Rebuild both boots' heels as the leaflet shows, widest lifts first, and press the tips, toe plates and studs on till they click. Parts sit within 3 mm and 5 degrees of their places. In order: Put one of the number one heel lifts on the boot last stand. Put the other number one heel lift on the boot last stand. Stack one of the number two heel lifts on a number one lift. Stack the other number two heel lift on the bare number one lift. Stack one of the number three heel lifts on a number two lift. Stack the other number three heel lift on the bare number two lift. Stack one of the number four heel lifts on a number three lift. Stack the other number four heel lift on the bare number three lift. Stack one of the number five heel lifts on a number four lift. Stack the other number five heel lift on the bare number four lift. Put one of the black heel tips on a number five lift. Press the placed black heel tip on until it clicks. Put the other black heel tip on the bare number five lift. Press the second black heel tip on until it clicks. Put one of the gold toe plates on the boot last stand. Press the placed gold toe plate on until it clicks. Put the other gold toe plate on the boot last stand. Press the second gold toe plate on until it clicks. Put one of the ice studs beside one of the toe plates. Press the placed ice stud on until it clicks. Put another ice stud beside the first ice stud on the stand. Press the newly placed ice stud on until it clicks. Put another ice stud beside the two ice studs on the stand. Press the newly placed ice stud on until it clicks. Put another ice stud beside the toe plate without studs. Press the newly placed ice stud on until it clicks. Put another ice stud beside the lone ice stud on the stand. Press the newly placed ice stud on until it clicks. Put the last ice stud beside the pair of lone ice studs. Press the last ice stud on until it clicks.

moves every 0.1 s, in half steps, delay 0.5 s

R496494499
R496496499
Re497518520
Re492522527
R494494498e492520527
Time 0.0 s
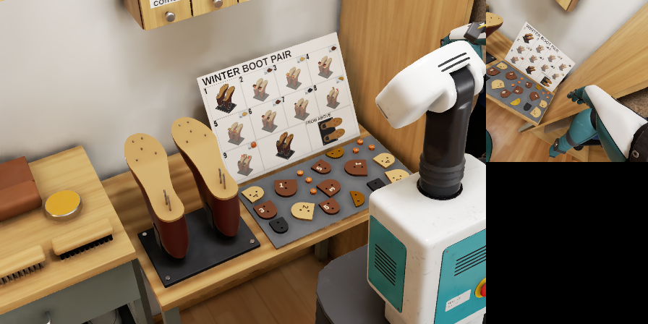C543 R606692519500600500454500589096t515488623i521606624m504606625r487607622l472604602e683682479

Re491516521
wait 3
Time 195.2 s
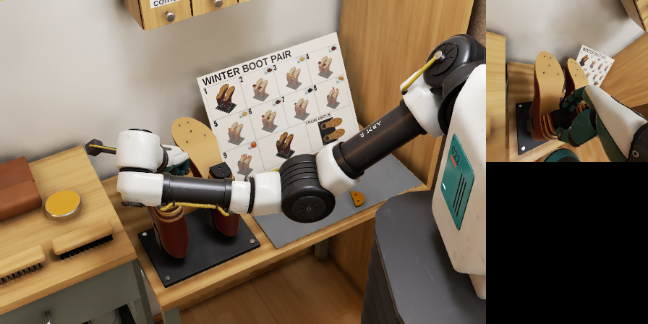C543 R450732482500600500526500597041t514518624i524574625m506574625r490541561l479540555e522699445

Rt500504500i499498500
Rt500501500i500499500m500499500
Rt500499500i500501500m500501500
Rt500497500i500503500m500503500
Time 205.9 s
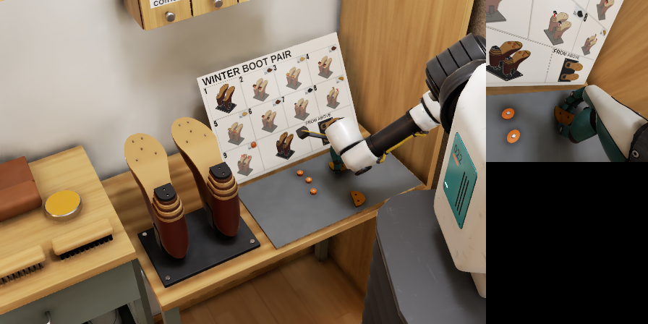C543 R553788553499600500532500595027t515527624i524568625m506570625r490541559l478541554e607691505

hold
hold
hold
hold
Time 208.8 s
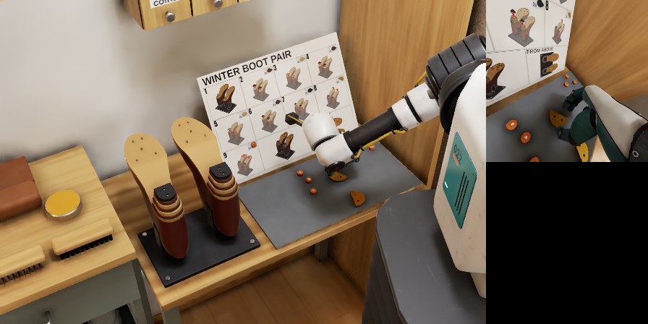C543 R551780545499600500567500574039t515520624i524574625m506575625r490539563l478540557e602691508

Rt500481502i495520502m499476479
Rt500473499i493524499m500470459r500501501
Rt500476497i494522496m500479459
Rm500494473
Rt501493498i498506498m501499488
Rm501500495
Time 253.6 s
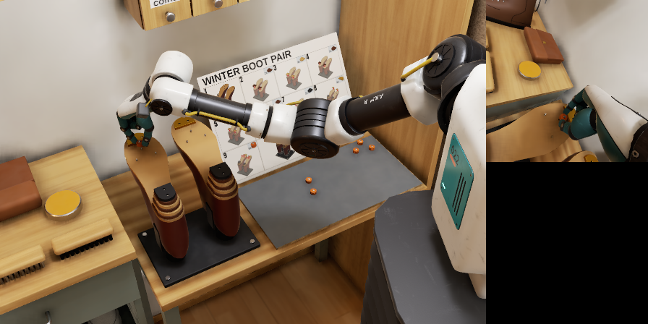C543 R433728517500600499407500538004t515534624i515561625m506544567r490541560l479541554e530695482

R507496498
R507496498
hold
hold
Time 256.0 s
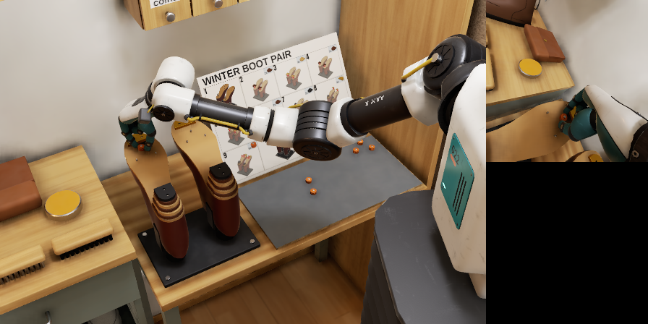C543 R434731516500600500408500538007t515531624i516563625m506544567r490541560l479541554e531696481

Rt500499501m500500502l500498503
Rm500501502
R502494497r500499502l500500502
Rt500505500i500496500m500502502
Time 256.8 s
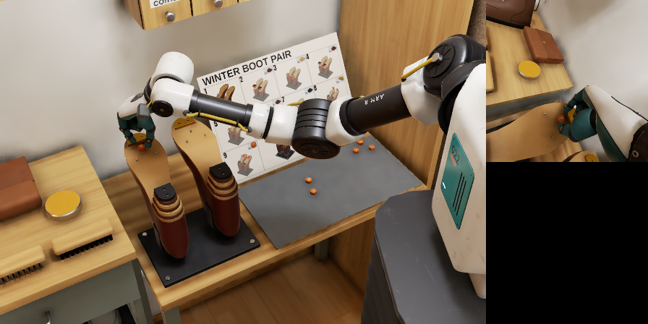C543 R433729517500600500408500538011t515528625i515566625m506543573r490541565l478539559e531696482

Rt500503500i500495500
Rt500505499i500496499
Rt501512496i502490496m500500498r500500498l500500498
R501500498t500500499i500499500m500499500r499500500l501500500
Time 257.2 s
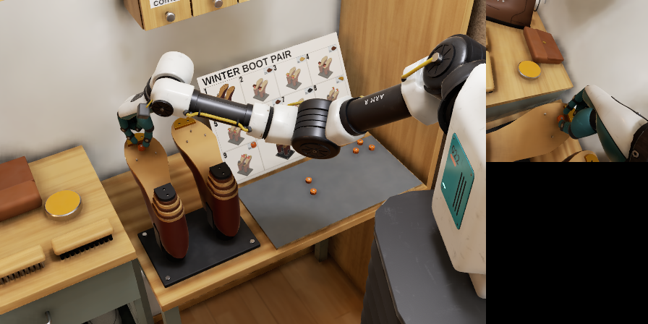C543 R433728517500600500408500538004t515534625i516562625m506544574r490540566l479539560e531696482

R501510498t500497501m500500501
R502518497r500500501l500500501
R502526497
R504532498501500498500
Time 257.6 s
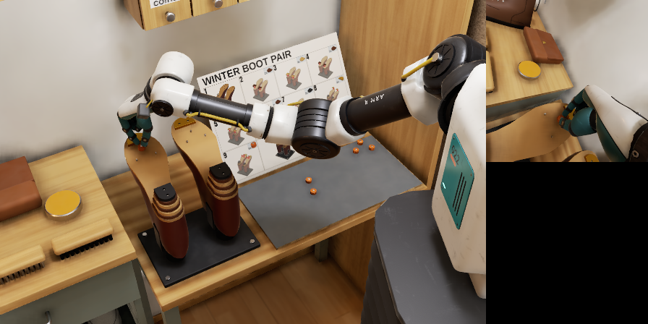C543 R433728517500600500408500538000t515539624i516556625m506544574r490540566l479539560e531696482

R504538498i500501501
R504538498t500498501i500501501
Rt500497501
R503530500i500501500
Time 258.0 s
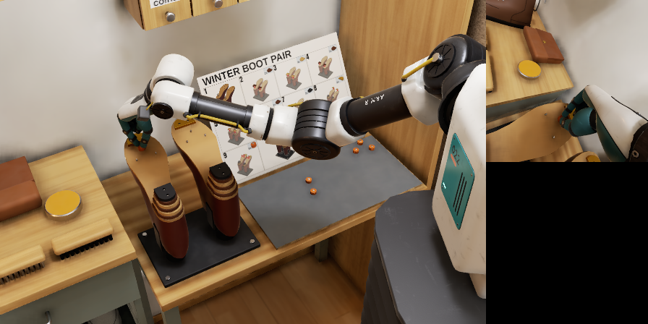C543 R433730517499600500408499538000t515539624i516555625m506544574r490540566l479539559e531696482

R504514498t500497501
R504496498t500497501i499502500
R504478498t500496501
R502466497
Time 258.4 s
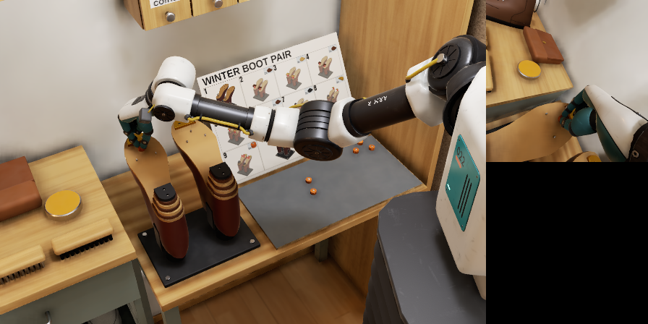C543 R433730517498600501408498538000t515539624i516555626m506544575r490540566l478539560e530696481

R504464495t500499500
R505476494t500501500i500499500
R505488497t500502500
hold
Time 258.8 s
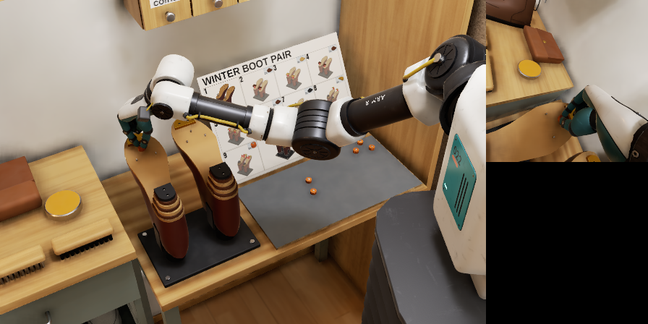C543 R433730517500600500408500538000t515538624i516556626m506544575r490540566l478539560e530696481

hold
hold
hold
hold
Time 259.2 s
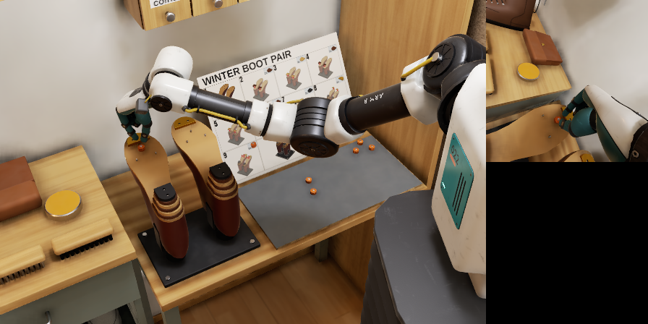C543 R433725516500600500408500538000t515536625i516556626m506544575r490540566l478539560e530695482

R516488505500506500500t500490500i499510500
R533480513500512500500
R559476529500524500500
R583478543500534500500
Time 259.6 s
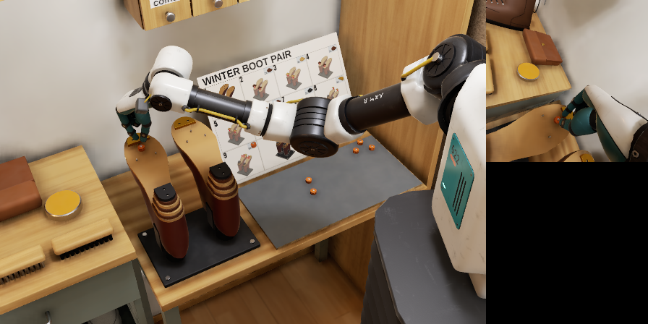C543 R433725517500600500408500538000t515537625i516556626m506544575r490540566l478539560e530695482

R604484555500544500500
R612492559500548500500
R610504557500550500500
R607518555500552500500
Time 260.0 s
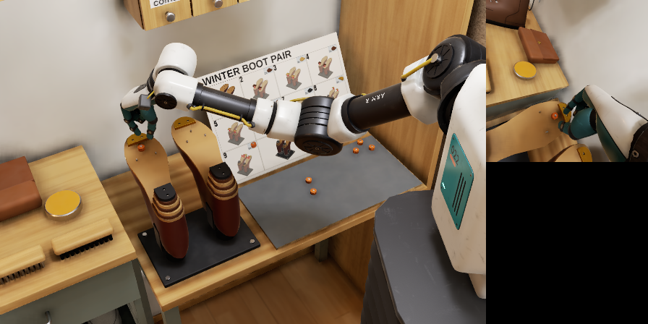C543 R437723519500600500410500543009t515530625i515564626m506544575r490540566l478539560e532696484

R605536551498548499500
R603554544498544499500
R596574533498534499500
R589588520500522500500
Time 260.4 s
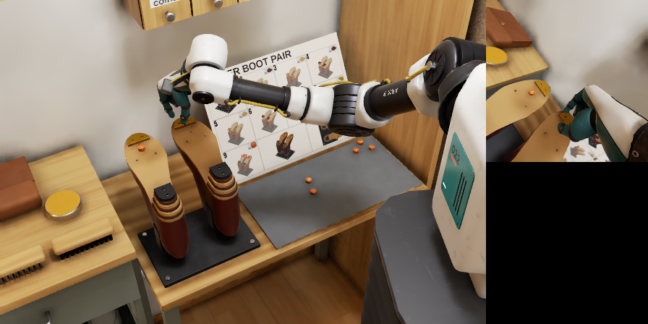C543 R457721530500600500427499568012t515528625i515566626m506544575r490540566l478539560e549697497

R587596510
R584596503
R588596499501494498500
R592592497500488500500
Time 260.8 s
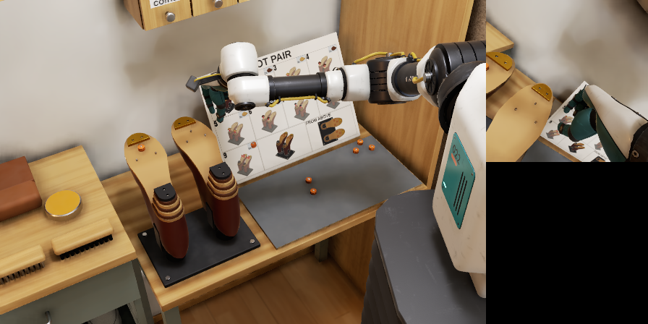C543 R480732541499600500455500589012t515528625i515566626m506544575r490540566l478539560e574687513

R598588496500484500500
R601582496498482499500
R605578497498480499500
R602570497500480500500
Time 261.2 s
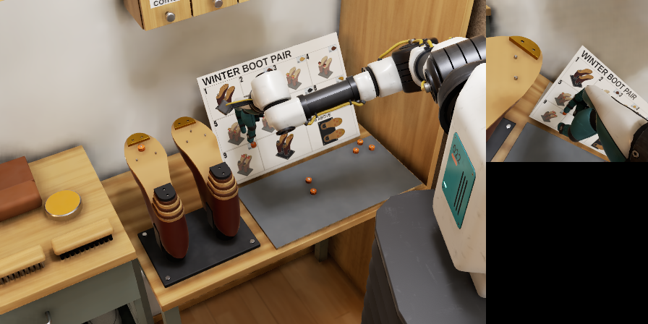C543 R495750543499600500458500591012t515528625i515566626m506544575r490540566l478539560e584684516

R590560500500484500500
R570548499500488500500
R538534500
R516526500
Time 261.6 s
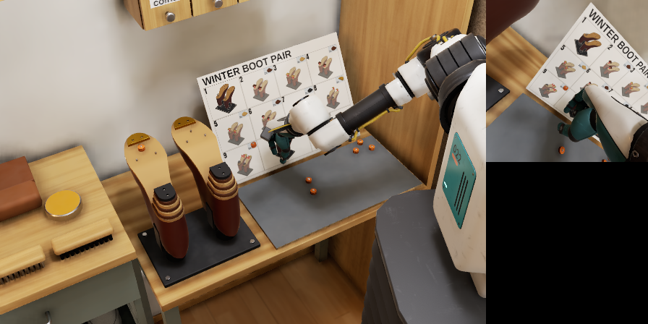C543 R515768542500600500448500585012t515528625i515566626m506544575r490540566l478539560e598681516

R501516498
R497506498
hold
hold
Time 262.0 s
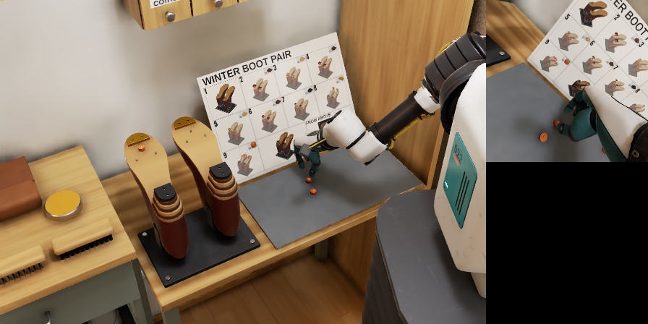C543 R533781543500600500439500579012t515528625i515566626m506544575r490540566l478539560e610682511

hold
hold
hold
R494498498
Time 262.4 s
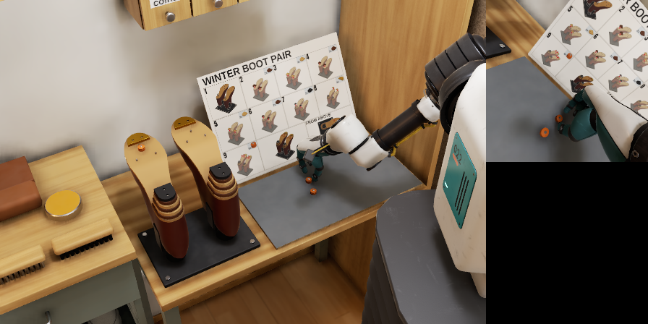C543 R533783543500600500439500579012t515528625i515566626m506544575r490540566l478539560e610685509

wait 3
R500504497
R498510496
R497516498
R497516498t500504499i500498499
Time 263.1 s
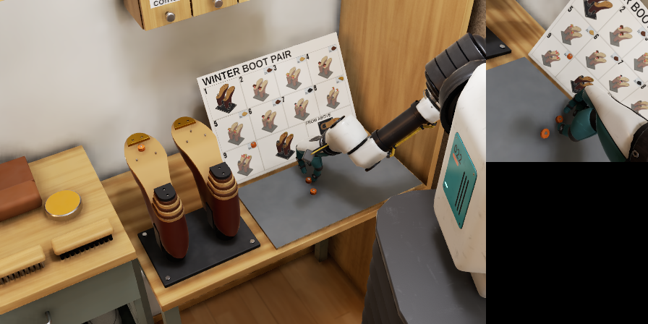C543 R532783543500600500439500579012t515528625i515566626m506544575r490540566l478539560e610686509

R498512499t500503500i500497500
R498508499
Rt500501500i500499500
hold
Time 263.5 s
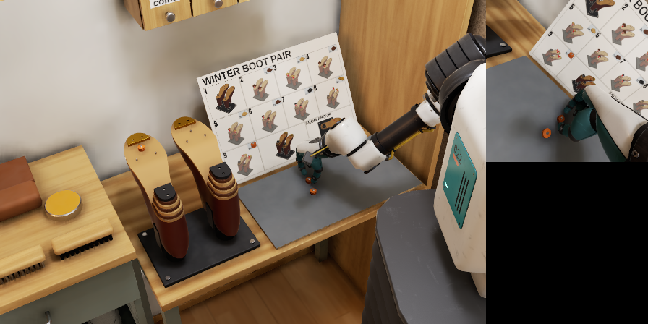C543 R532786543500600500439500580012t515528625i515566626m506544575r490540566l478539560e610689507

Rt501506500i501494500
Ri501495500
Ri501494500
Rt500503499i500496499
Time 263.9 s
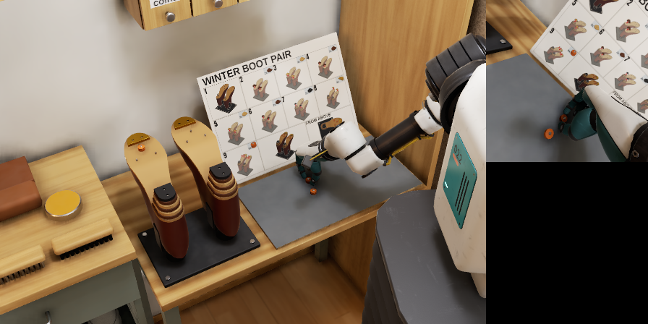C543 R532788543500600500439500579008t514530625i515563626m506544575r490540566l478539560e609691505

Rt500507498i501492498m500500498r500500499l501500499
Rm500500497r500500497l501500497
R502504497t501508498i502491498
R502506497m500500497r500500497
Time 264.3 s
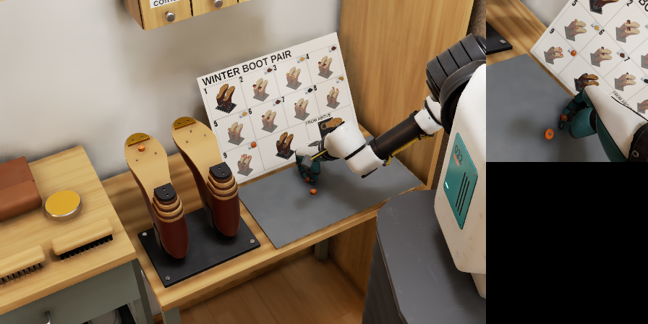C543 R532787543500600500439500579004t515533625i515561626m506544575r490540566l478539560e609691505

R502504497i501492498m500500497r500500497l500500498
R502496497
R502488497m500500497r500501498l500501498
R500480497
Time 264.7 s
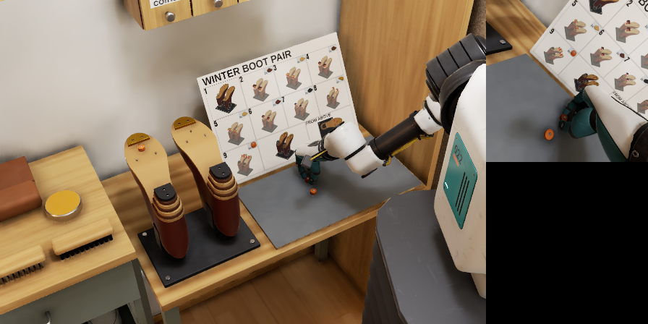C543 R532787543499600501439499579004t515534625i515560626m507544572r490540563l479539557e609691505

R498478496
R500482497
R500488497
hold
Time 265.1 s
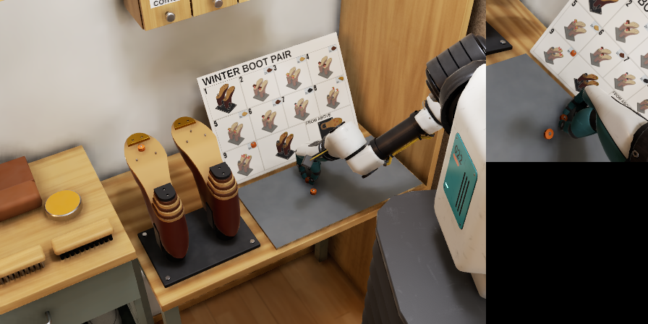C543 R532787543500600500439500579003t515534625i515560626m507544570r490540561l479539555e609691505

hold
hold
R486480492500502500500
R469460481500506500500
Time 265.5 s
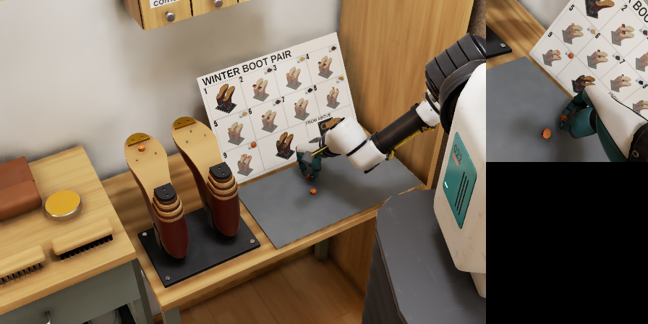C543 R532784542500600500439500579003t515534625i515560626m507544568r490541560l479540554e610686508

R446438465500510500500
R431424452501514498500
R418410445501514498500
R417406441500512500500
R417402441498510499500
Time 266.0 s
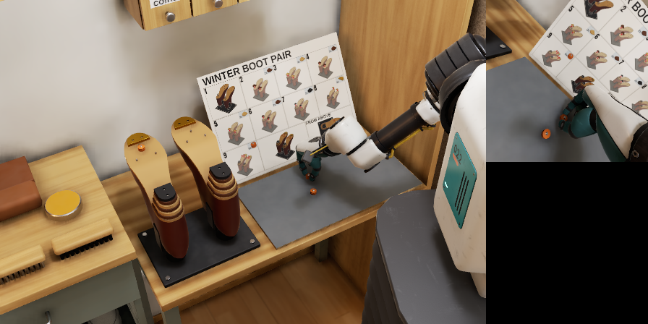C543 R532783542500600500440500580003t515534625i515560626m507544568r490541560l479540554e609686509

R419402441
R417398444501500498500
R417400447500494500500
R412402453500490500500
